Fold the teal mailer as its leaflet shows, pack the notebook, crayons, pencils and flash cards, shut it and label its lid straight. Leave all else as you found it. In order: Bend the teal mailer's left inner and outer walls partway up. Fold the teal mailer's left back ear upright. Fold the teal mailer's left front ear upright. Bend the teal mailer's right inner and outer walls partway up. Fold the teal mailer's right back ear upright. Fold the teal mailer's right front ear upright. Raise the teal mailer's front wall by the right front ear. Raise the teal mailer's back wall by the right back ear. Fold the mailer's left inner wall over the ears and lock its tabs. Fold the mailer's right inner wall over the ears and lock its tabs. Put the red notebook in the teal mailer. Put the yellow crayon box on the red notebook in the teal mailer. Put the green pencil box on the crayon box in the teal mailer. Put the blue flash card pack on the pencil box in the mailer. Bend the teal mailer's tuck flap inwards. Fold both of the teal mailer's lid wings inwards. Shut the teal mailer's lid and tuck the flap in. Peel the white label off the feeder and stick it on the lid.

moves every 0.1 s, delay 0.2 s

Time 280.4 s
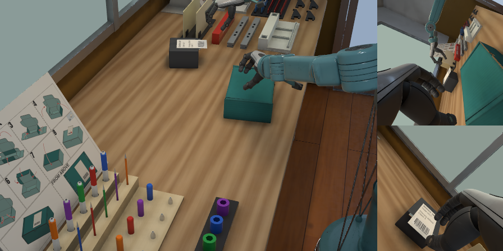C533 R528681695469595499405469497032t515523625i521570625m504570625e637638700 L544679588457582538501542409047t515484625i522423626m504422625e591620488

R505500503500502500500 L498500503500502500500 B499494508
R505500503500502500500 L497500503500502500500 B499492509
R506501504500502500500 L497500503500502500500 B499491511
R507500505500503500500 L497500503500503500500 B499490513
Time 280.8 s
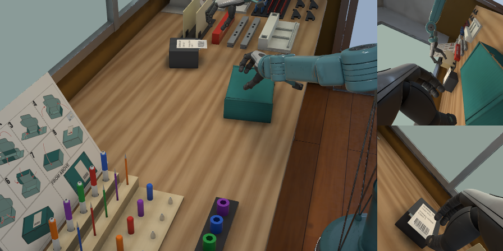C533 R528681695469595499405469497032t515523625i521570625m504570625e637638702 L544679588457582538501542409047t515484625i522423626m504422625e594620489

R507499505500503500500 L496500503500503500500 B499488515
R507500505500503500500 L495500504500503500500 B499487516
R509501507500504500500 L495499505500503500500 B498487517
R509501507500504500500 L495500505500504500500 B498486518
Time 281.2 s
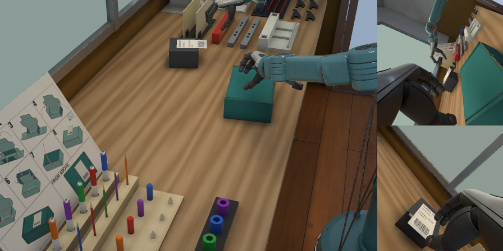C533 R528681695469595499405469497032t515523625i521570625m504570625e637638707 L544679588457582538502542409047t515484625i522423626m504422625e598621492

R510499506500504500500 L495500504500504500500 B498485519
R510500506500504500500 L494500504500504500500 B498484519
R510500507500504500500 L494500505500504500500 B498484519
R510500507500504500500e509497508 L495500505500504500500 B499484520
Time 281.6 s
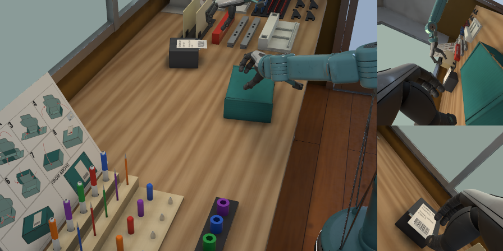C533 R528681695469595499405469497032t515523625i521570625m504570625e636639713 L544679588457582538502542409047t515484625i522423626m504422625e604621496

R510500507500504500500 L495500505500504500500 B499484520
R509500507500504500500 L494500505500504500500 B498484520
R510501508500504500500 L494500505500504500500 B498484520
R511499507500504500500 L495500505500504500500e496506507 B498485520
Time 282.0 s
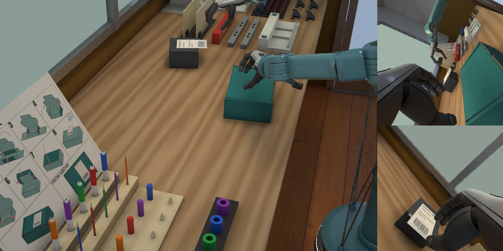C533 R528681695469595499405469497032t515523625i521570625m504570625e634638720 L544679588457582538502542409047t515484625i522423626m504422625e609622501

R510500506500504500500 L494500504500504500500 B498485519
R509500505500504500500 L495501504500504500500 B498486518
R508500506500503499500 L495500504500504500500 B499486517
R508500506500503499500 L496500504500503500500 B499487516
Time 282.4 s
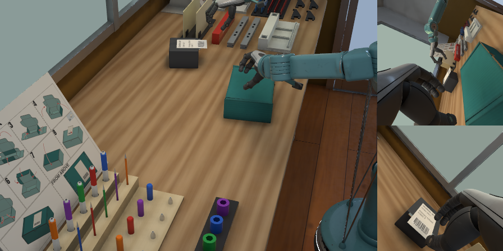C533 R528681695469595499405469497032t515523625i521570625m504570625e632639727 L544679588457582538501542409047t515484625i522423626m504422625e615624506

R507501505500503500500 L495500503500503500500 B499488515
R507501505500503500500 L496500503500503500500 B498489514
R506500503500502500500 L497500503 B498491512
R505499504500502500500 L497500503500502500500 B499492510
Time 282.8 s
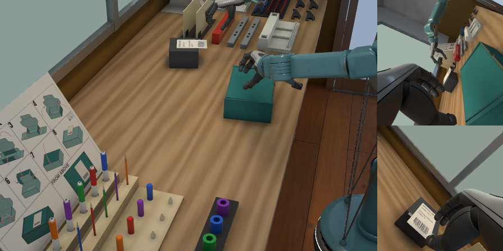C533 R528681695469595499405469497032t515523625i521570625m504570625e630639732 L544679588458582538501542409047t515484625i522423626m504422625e618625511

R504499503500502500500 L497500501 B500493508
R503501502 L498500501500501500500 B500495507
R503501501500501500500 L499500501500501500500 B499496505
R502499500 B499497503
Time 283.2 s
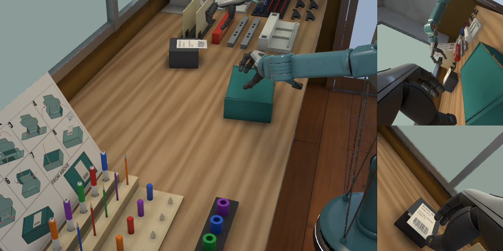C533 R528681695469595499405469497032t515523625i521570625m504570625e628639735 L544679588458582538502542409047t515484625i522423626m504422625e621626515

L500500501
hold
hold
R500500500 L500500499
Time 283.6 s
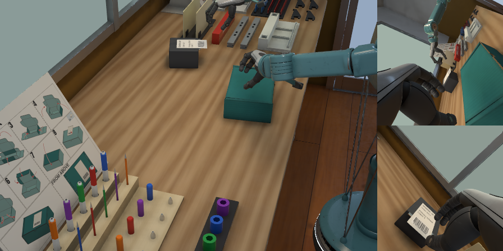C533 R528681695469595499405469497032t515523625i521570625m504570625e628639736 L544679589458582538502542409047t515484625i522423626m504422625e621626516

hold
hold
hold
R501502500500500503500
R502505500500501506500
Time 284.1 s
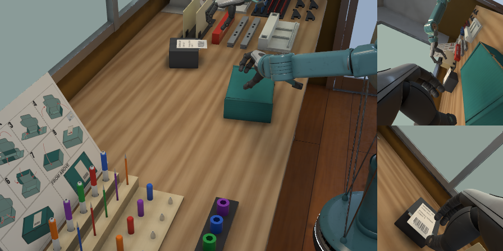C533 R528681695469595499405469497032t515523625i521570625m504570625e628639736 L544679588458582538502543409047t515484625i522423626m504422625e621626516

R504509499500501511500
R505512498500501515500
R506514498500501518500
R507515498499501519500
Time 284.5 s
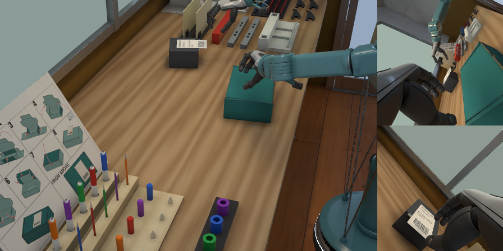C533 R529683695458591500409458498032t515523625i521570625m504570625e630642737 L544679588458582538502543410047t515484625i522423626m504422625e621626516

R507516498499501520500
R505516498500502520500
R502516498500502519500e515534485
R499516499500501520500e512533481
